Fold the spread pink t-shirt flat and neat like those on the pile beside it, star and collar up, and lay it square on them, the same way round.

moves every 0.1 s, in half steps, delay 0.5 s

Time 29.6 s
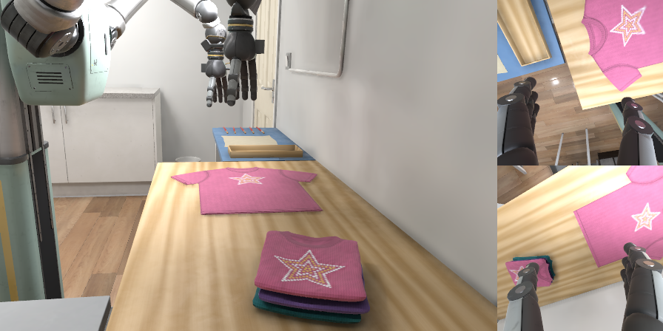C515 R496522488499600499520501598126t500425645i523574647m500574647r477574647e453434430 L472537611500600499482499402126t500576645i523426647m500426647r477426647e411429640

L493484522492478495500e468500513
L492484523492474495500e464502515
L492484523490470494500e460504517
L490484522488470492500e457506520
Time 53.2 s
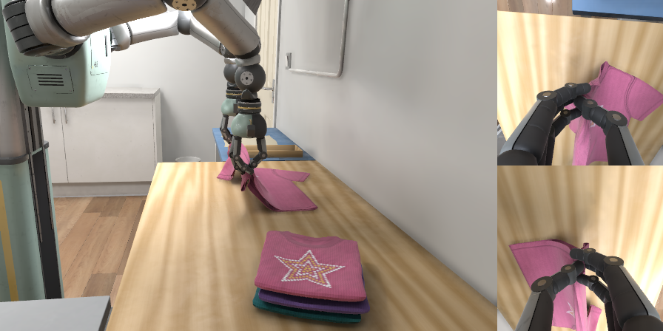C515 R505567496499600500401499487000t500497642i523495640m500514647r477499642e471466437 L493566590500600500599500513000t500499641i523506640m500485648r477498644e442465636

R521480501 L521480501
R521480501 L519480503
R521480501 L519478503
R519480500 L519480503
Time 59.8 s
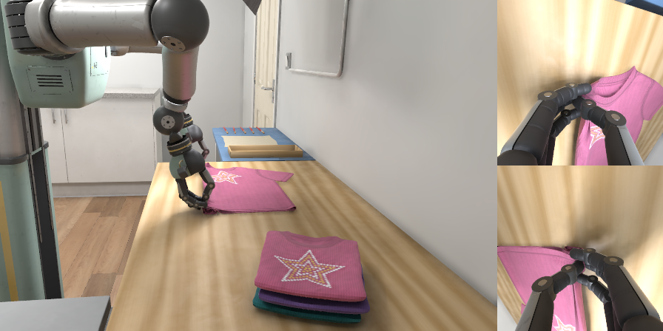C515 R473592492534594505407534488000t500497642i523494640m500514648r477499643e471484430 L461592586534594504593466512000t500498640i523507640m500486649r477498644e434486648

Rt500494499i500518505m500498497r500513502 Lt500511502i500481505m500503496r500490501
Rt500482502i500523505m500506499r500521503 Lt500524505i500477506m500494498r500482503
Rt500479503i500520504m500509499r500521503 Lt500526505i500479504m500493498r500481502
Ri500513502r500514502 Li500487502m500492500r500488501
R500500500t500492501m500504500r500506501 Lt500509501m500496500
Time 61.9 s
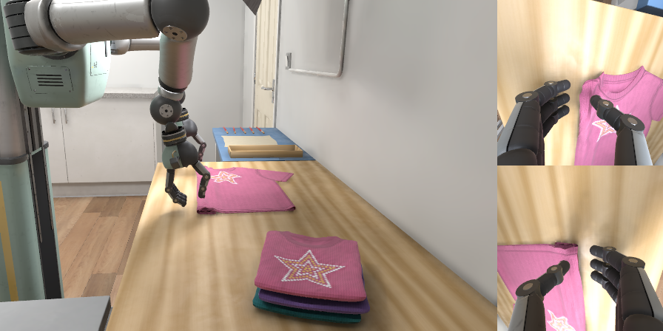C515 R466585492522597503403523488032t500474645i523524646m500524646r477524647e471478430 L454585585522597503597477513032t500526645i523476647m500476646r477476646e434481647

R498498499
hold
R500498500i500501500r500501500 L502500501i500499500r500499500
R517500504 L517500504499500502500
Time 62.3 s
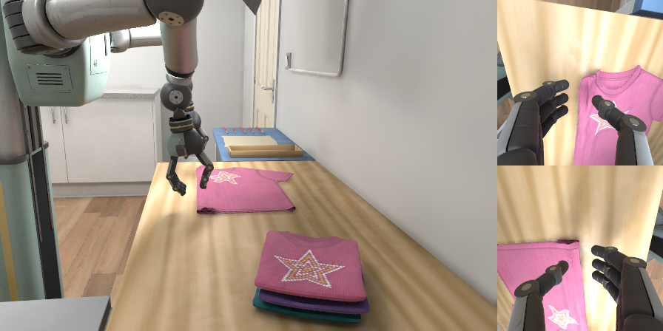C515 R467580492514599502402514488037t500472645i523526647m500527646r477526647e469473428 L455579585514599502598486513036t500528645i523474647m500474647r477474646e433476648

R536502507499500502500t500499500i500501500r500501500 L534502505500500504500t500501500i500499500m500499500
R551504509500498504500 L551504506500500504500
R560506510498498506500t500498500i500501500m500501500r500501500 L559506507498500506500i500499500m500498500r500499500
R566506509498500506500 L566506509498500506500t500501500
R571504512500500504500i500502500m500502500r500502500e509500520 L570506509498500506500t500501500i500498500r500498500
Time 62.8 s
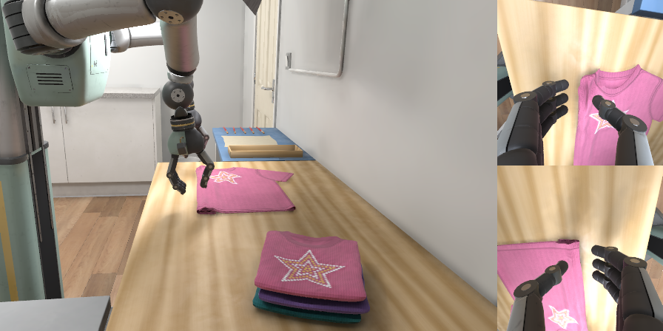C515 R467579492513599502402513487037t500472645i523526647m500527646r477527647e469473428 L455580585514599502598486513037t500528645i523474647m500474647r477473646e433476648

R572504513501500506500r500501500e510498528 L575504510498500506500m500499500e526498474
R575504513500500507500t500499500r500502500 L576504511498500506500t500502500m500499500e529496469
R575504513498500506500i500501500r500501500 L576504511500500504500
R573506511500500504500t500498500i500501500m500501500r500501500 L573506511500500504500t500502500i500499500m500499500r500499500
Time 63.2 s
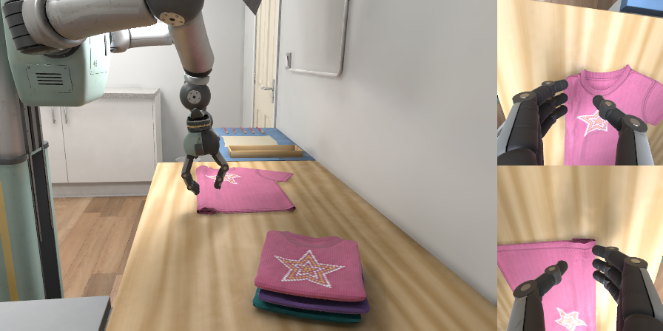C515 R479581494509600501401509487039t500471645i523527647m500527646r477527647e470474430 L467581586509600502599491513039t500529645i523473647m500472647r477473646e436477646

R569504511500500504500 L567506510498500506500m500499500
R560504510500500504500i500501500m500501500r500501500 L561506508500500504500i500499500m500499500r500499500
R551504509m500501500 L553504506500500504500i500499500m500499500r500499500
R541502507499500502500 L542502505
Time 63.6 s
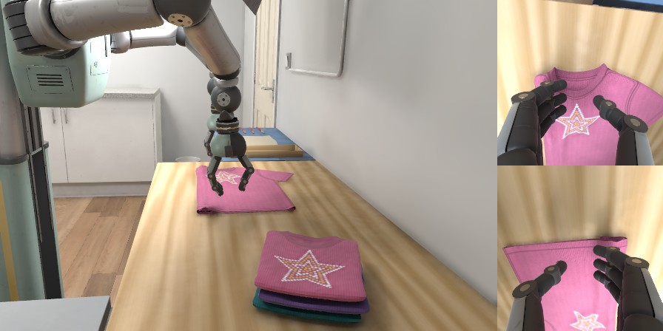C515 R496582497504600500401504487041t500470645i523529647m500529646r477529647e473474436 L484583589504600500599496513041t500530645i523471647m500471647r477471646e442477639

R524500503 L522498502
R506498502500500500500 L504498500
R496498500
hold
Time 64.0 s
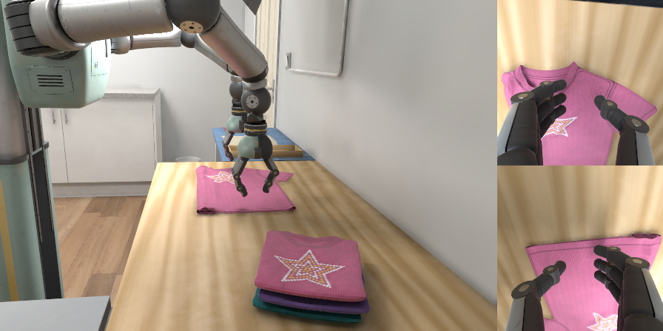C515 R511584499500600500401500487043t500468645i523530647m500530646r477530647e476476445 L499584591499600500599501513043t500532645i523470647m500470647r477470646e448479631

R498500499 L498500499500500500500
R501510498 L496510500
R501522498 L494520498
R503526499 L493524500
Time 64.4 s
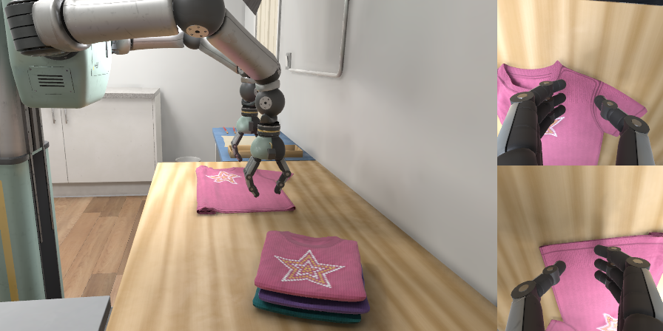C515 R515584500499600499401499487044t500468645i523530647m500530646r477530647e476477447 L503585591499600500599501513044t500532645i523470647m500470647r477470646e449479630

R503526499 L493524500e506512494
R502526501501502498500 L491524499e506510494
R503524499 L491524499
R499516497 L493514500
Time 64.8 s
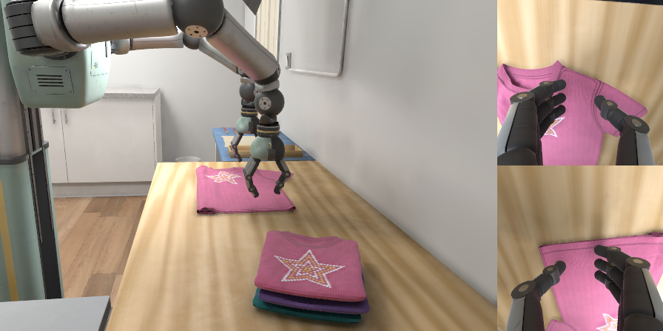C515 R515586500499600500401499487044t500468645i523530647m500530646r477530647e477479448 L503586591499600500599501513044t500532645i523470647m500470647r477470646e450480629

hold
L498498499
hold
hold
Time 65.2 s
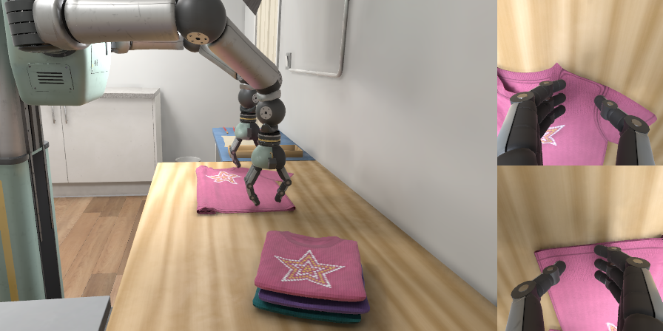C515 R516592500500600500401500487044t500468645i523530647m500530646r477530647e477482450 L502592591498600500599502513044t500532645i523470647m500470647r477470646e450483629

hold
R498500499 L498500499
R498502499 L498502499
R497504501 L498504499
R497504501 L497504501
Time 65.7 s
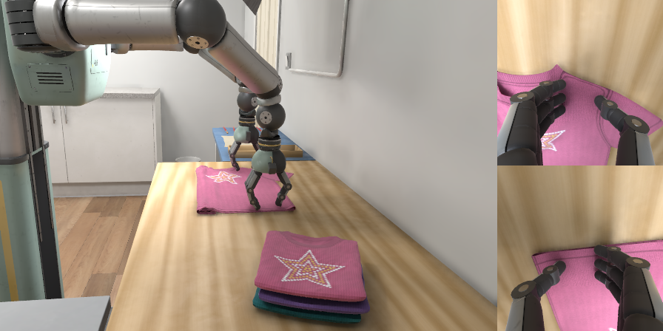C515 R517593500500600500401500487044t500468645i523530647m500530646r477530647e477482450 L502593591499600500599501513044t500532645i523470647m500470647r477470646e450483629

R497504498 L497504501
R497504498 L497504501
R498506499 L498504499
R498506499i500501500 L498506499
hold
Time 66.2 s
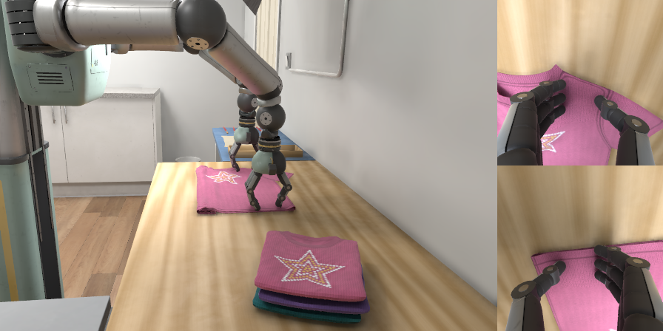C515 R517594500500600500401500488044t500468645i523530647m500530646r477530647e477483450 L502594591499600500599501513044t500532645i523470647m500470647r477470646e450484629

L497504501m500499500
Rr500501500 Lt500501500
Ri500501501m500501501
Rt500499500
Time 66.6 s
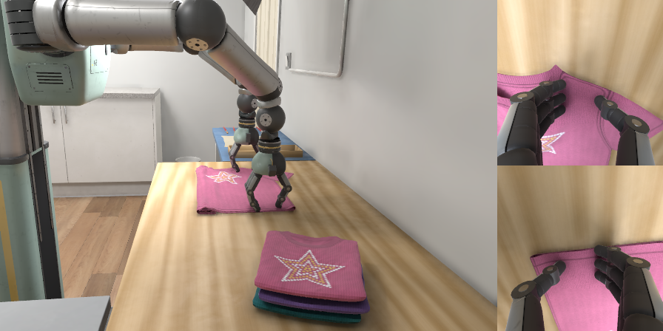C515 R517595500500600500401500488044t500468645i523530646m500530646r477530647e477483450 L502595591499600500599501513043t500532645i523470647m500470646r477470646e450484629

Lt500501501i500499500
Lr500499501
Ri500501501
hold
Lt500502501m500499501
Rm500501500
Lr500499500
R497506498499500502500i500502500
Rt500501500i500499500m500499500 Lt500499500m500501500r500501500
Rt500505499i500497500m500497500r500498500 Lt500495499i500502500m500503500r500503500
R497504498t500510498i500495499m500495499r500495499 Lt500492498i500504499m500505499r500505499
Rt500512497i500494499m500494499r500494499 Lt500492498
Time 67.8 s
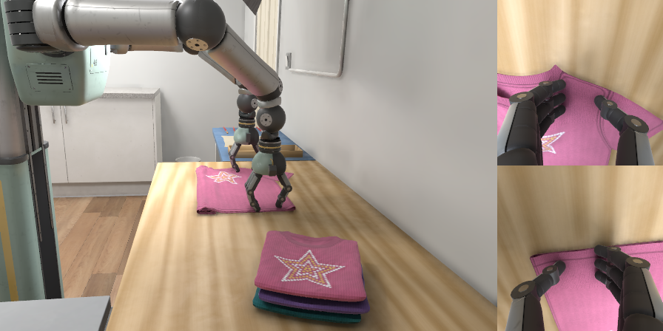C515 R517595500499600500401499488044t500468645i523530647m500530647r477530646e477483450 L502595591499600500599501513044t500532645i523470646m500470647r477470647e450484629

Rt500515496i500491498m500491498r500491498 L498502499t500489498i500506500m500506499r500506499
R500504500t500511497i500493499m500493499r500493499 L498502499t500491498i500505500m500506499r500506499
Rt500507499i500494500m500494500r500494500 Lt500489497i500507499m500507499r500507499
Rt500502501 L497504501t500493498m500506499r500506499
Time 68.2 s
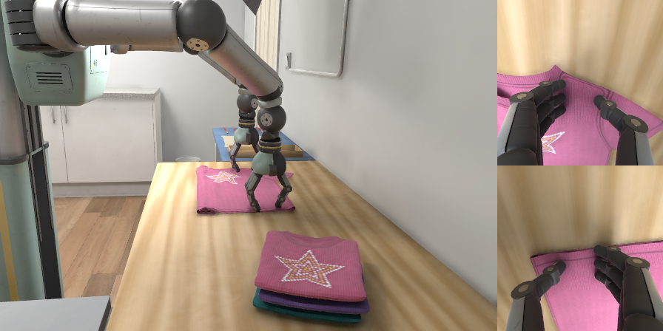C515 R516595500499600499401498487039t500471644i523528646m500528646r477529646e477483451 L501595591499600499599501513039t500529644i523471646m500471647r477472647e450484629

R498504499t500498502r500499501 Lt500498500i500503500m500503500r500503500
Rt500497502i500499501r500499501 Lt500502502
Rt500497502m500500501 Lt500503502i500500501m500500501r500500501
Rt500497502i500500501r500500501 L500504500t500503502
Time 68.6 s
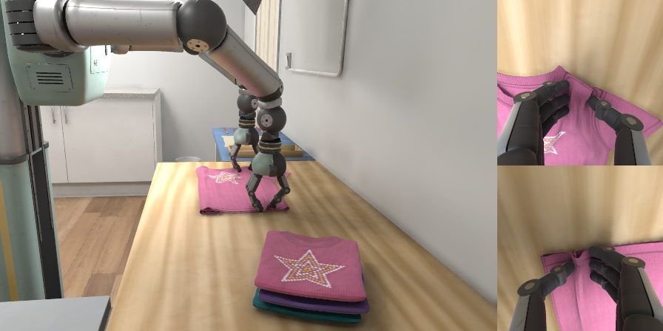C515 R517595500498600499401498487018t500484641i523520645m500520645r477521645e477484451 L501595591498600500599502513022t500518642i523477645m500478645r477478645e450484629

Ri500501501 Lt500503501i500499501
Rt500496501i500502501m500502501r500502501 Lt500504501m500498501r500498501
Rt500494501i500504501m500504501r500503501 Lt500506501i500498501m500497501r500497501
Rt500493502r500504501 Lt500506502m500497501r500497501
Rt500494502i500505501m500504501 Lt500506502i500498501m500497501r500497501
